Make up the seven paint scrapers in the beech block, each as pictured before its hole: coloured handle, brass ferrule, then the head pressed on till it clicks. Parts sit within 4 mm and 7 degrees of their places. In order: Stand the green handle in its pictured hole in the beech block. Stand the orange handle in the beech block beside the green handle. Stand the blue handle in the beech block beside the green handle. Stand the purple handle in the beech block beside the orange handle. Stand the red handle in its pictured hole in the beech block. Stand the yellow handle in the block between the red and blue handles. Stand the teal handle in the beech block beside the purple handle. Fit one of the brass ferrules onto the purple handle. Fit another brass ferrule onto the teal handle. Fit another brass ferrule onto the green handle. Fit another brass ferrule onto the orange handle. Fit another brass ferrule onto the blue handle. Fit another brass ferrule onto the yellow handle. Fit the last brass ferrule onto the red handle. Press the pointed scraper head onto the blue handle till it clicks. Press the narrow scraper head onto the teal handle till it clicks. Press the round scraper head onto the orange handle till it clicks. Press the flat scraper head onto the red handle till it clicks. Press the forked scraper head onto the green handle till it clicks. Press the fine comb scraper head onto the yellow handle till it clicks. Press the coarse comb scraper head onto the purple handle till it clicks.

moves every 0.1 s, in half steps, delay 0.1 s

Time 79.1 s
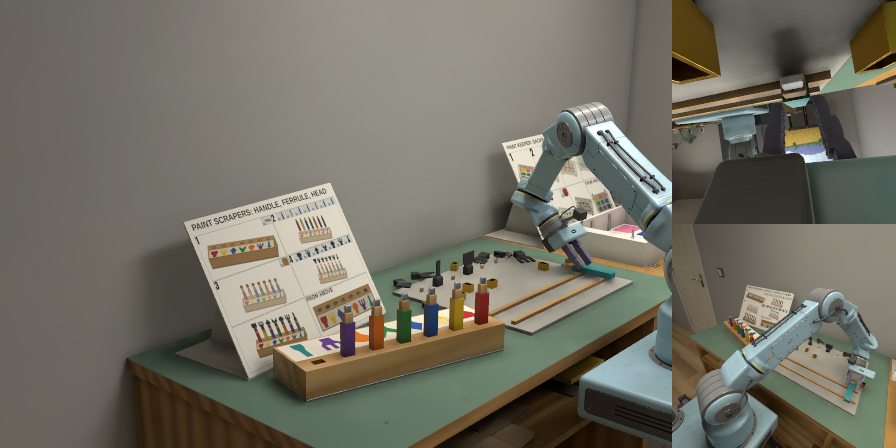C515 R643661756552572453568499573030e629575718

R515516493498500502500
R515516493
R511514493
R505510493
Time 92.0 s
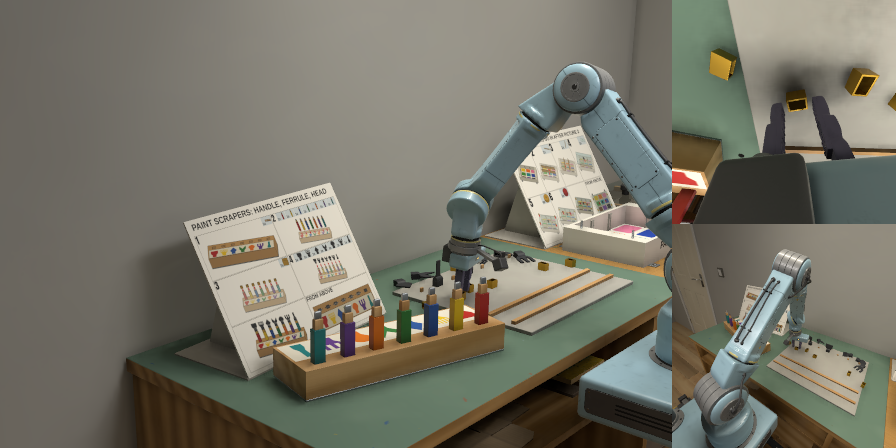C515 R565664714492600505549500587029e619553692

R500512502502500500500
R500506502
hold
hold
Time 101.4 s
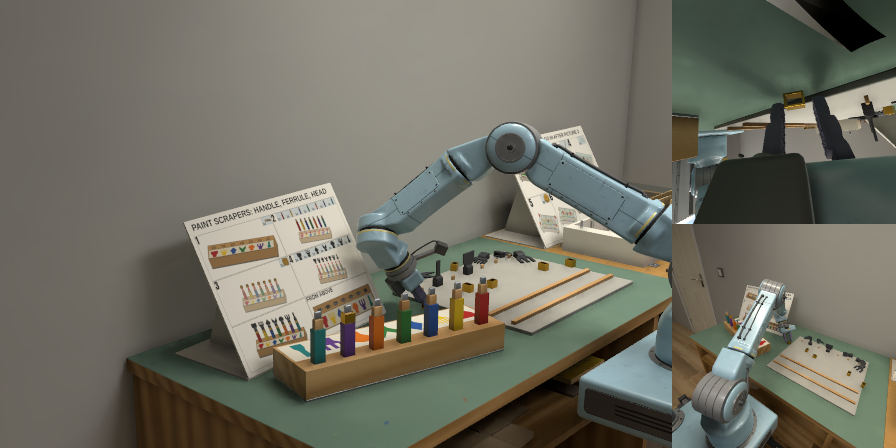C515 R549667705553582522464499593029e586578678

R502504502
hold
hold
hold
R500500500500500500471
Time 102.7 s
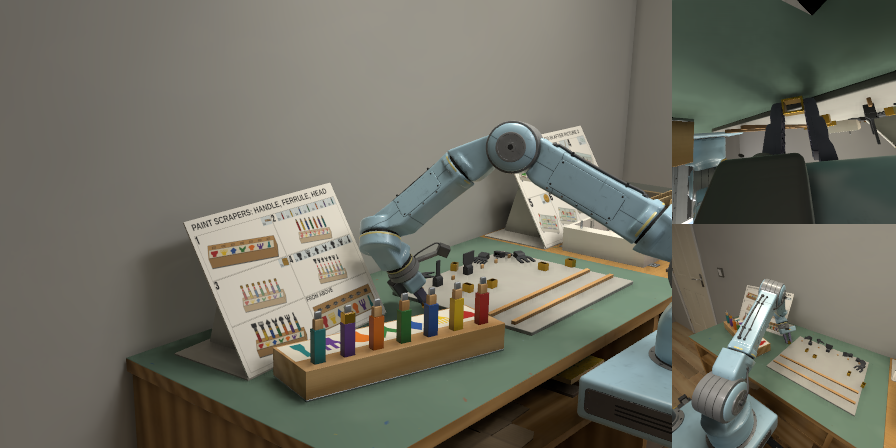C515 R549665705553582522464498593020e586576678

R481442468504502504500
R471436447513508513500
R461434429526516524500
R456438422533522533500
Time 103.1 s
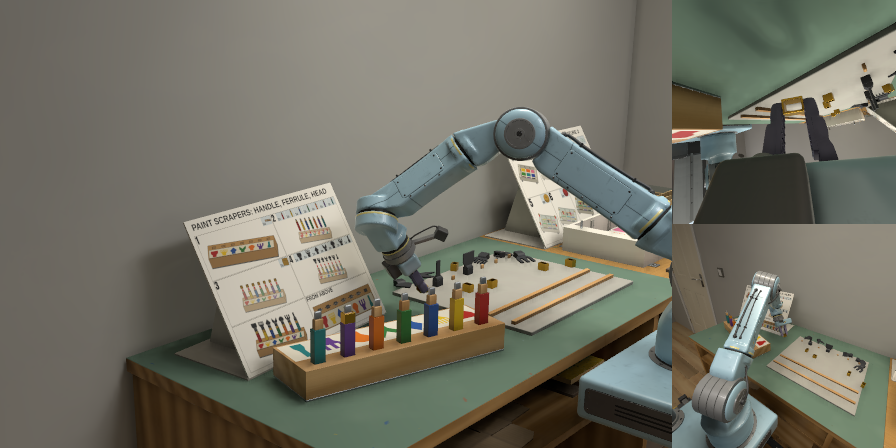C515 R543652694546584527472485595020e588567668

R452444420534524537500
R452450420534526541500e514462436
R452456416532524543500e510468439
R452462414528524544500
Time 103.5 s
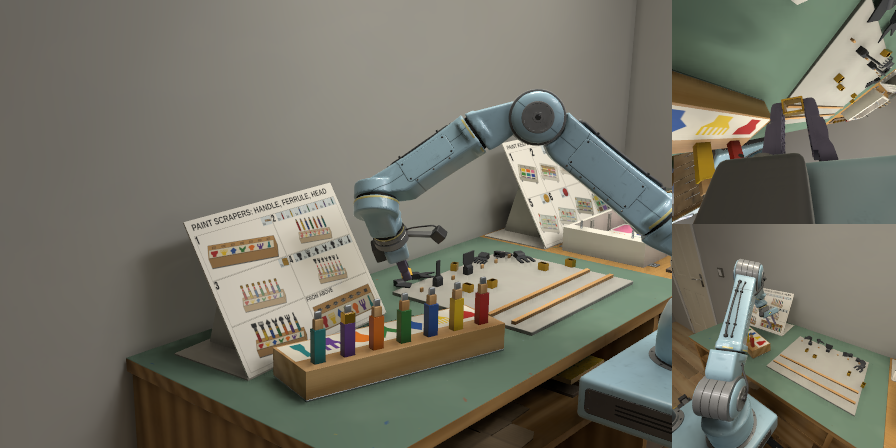C515 R533640676527586543498456590020e591559654

R447466411527526548500
R447472409523526550500
R447474409521524550500
R447474409517524551500
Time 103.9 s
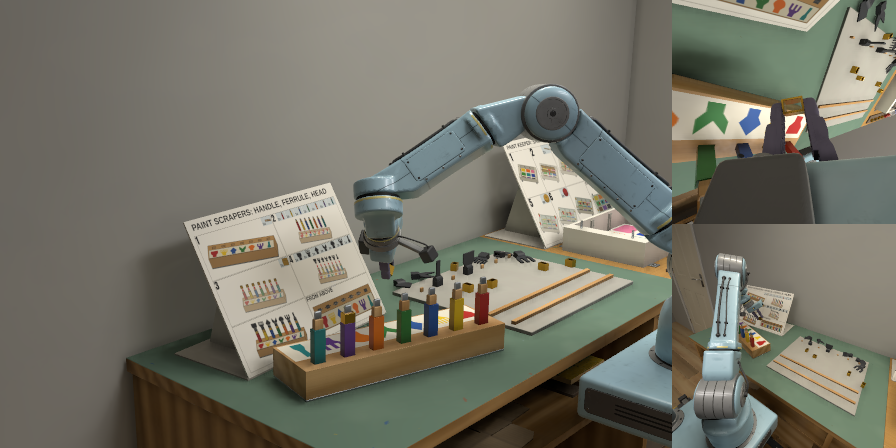C515 R521634657505583555533447578020e591556639

R447476407515524553500
R447476407513522555500
R447476407511520555500
R447480409507520556500
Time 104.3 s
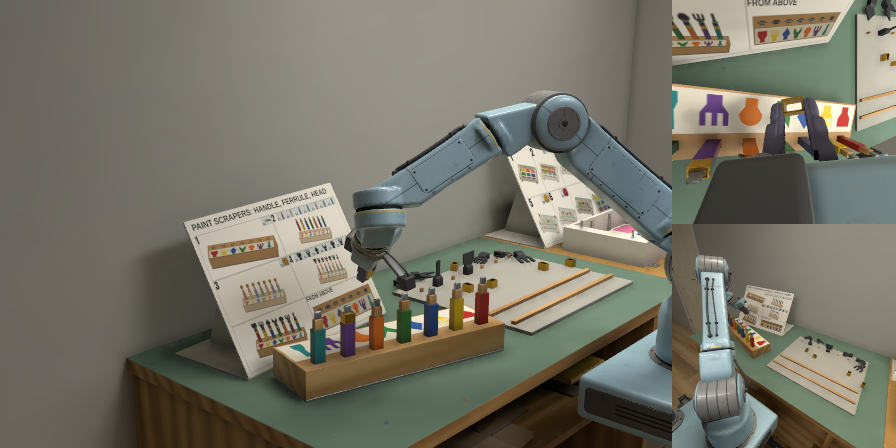C515 R509628636482574564565459565020e590558623

R449484406503518556500e492530436
R447488405501516556500e490538437
R447490405499514554500e488546433
R451498410500510542500e484554437
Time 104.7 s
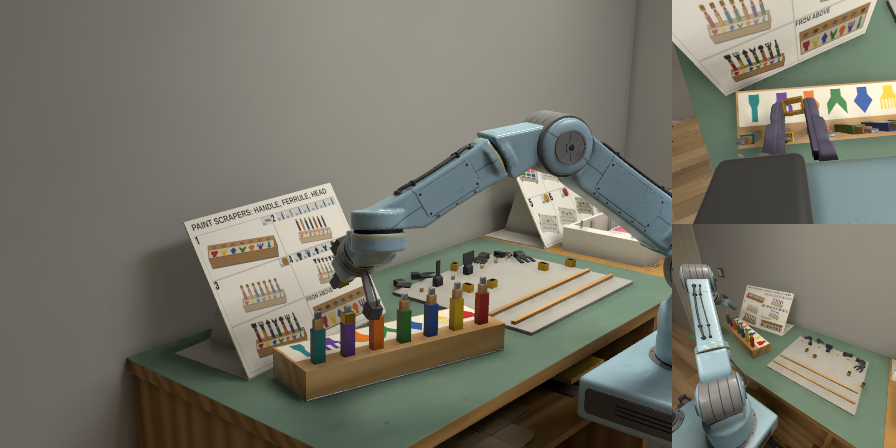C515 R497625616463562569583490554020e588567608

R460506421498504526500
R473514448499502512500
R488518477
R495518492
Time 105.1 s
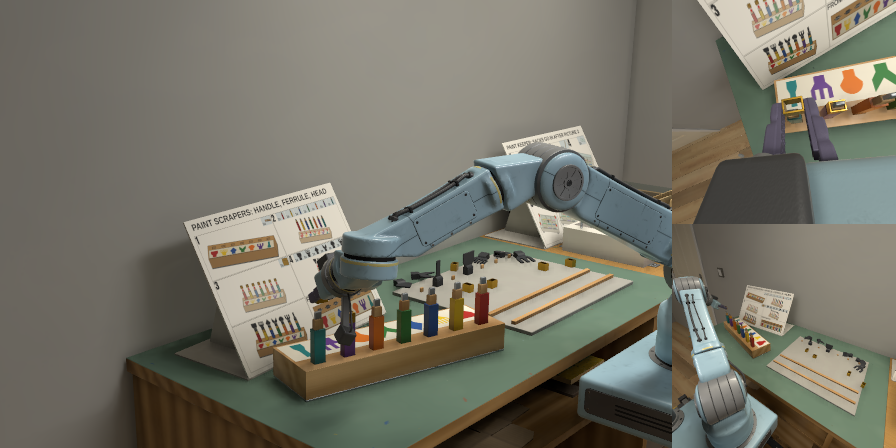C515 R491628603457557570585500552020e584577600

R500508500
R500504500
hold
hold
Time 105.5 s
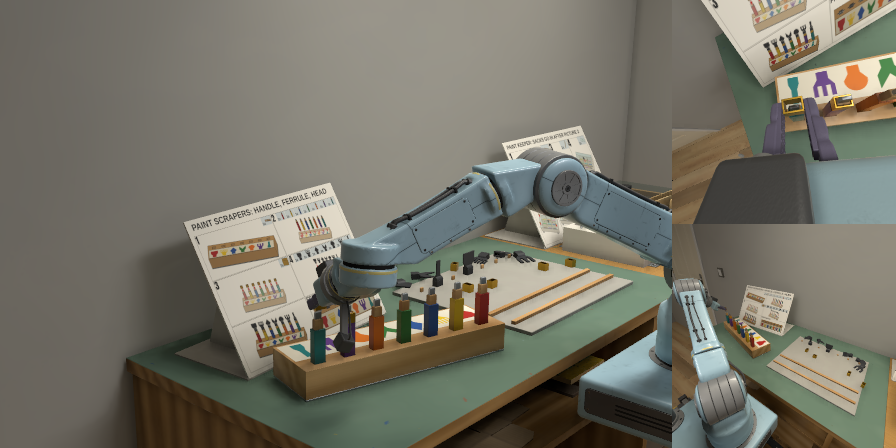C515 R491629603457557570585500552020e584578600

hold
R498506504
R497512506498502502500
R496516504
R498516502500500500500
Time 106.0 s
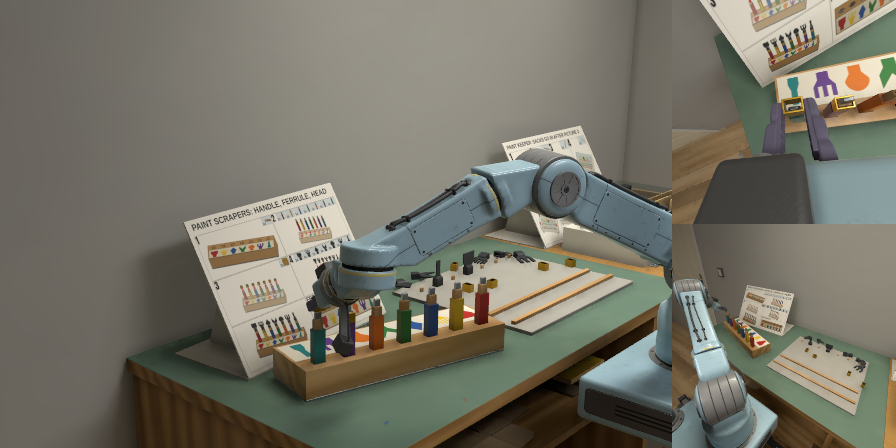C515 R490631604457557570586502551020e583579600

R500522500
R500530500
R500530500
R502522500
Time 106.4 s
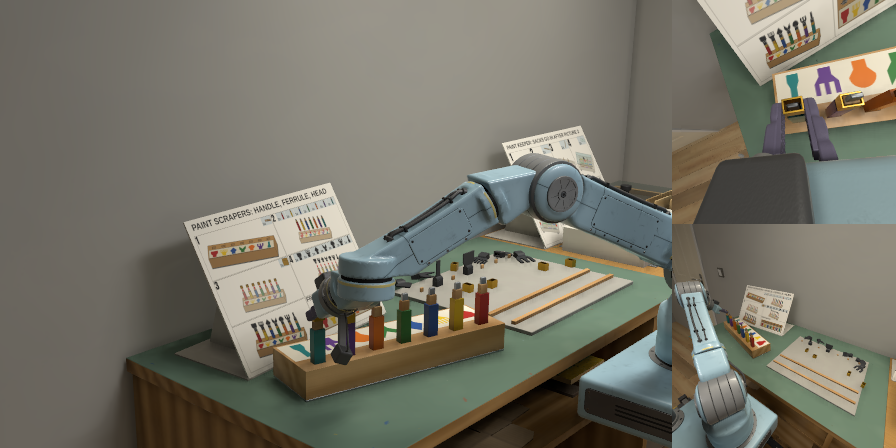C515 R490636604457557570586501552020e582581600

R502512500
hold
hold
hold
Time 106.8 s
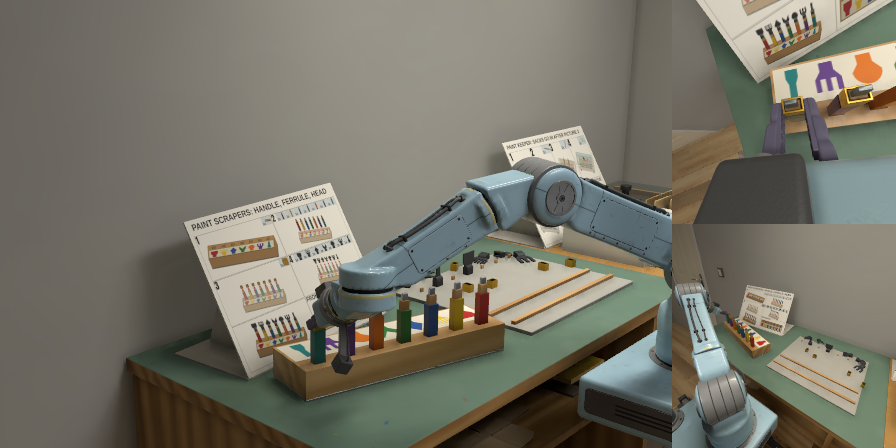C515 R490638604457557570586501552020e582581600

hold
R500502500500500500510
R500502500500500500509
hold
hold
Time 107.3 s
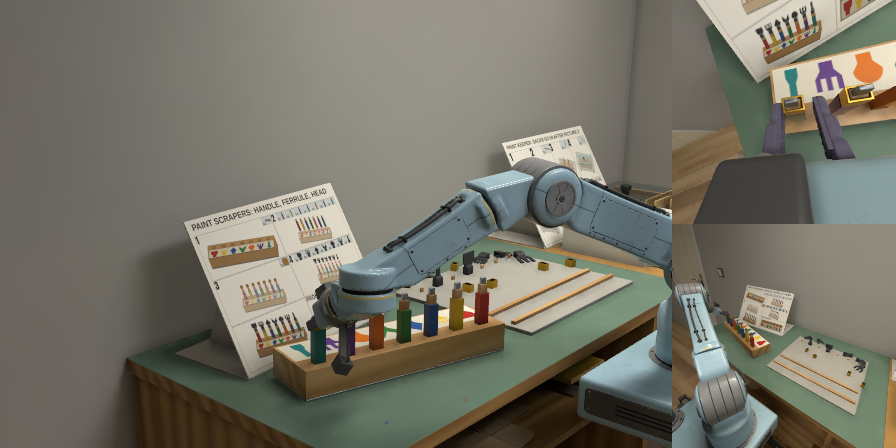C515 R490638604457557570586501552029e582581599

R500498496
R501492488
R510482475
R520470460
